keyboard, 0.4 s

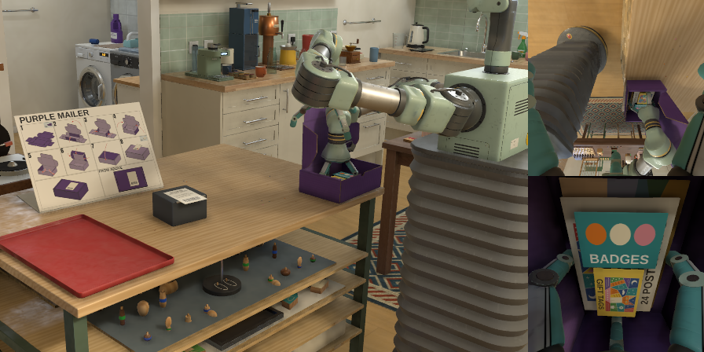R 254 679 2070, 0 100 1, 30 1 -96, 125, tips 0 -69 149, 65 45 146, -55 33 146. L 203 418 1793, 14 98 16, -97 10 21, 142, tips 0 109 127, 95 -55 129, -95 -55 129. Base. Camera 1587, 1 30 95, 100 -3 0

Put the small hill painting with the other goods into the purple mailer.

R> d6 s6 k1 z8 thumb 0 -16 -1 index 13 11 -3 middle -6 4 0
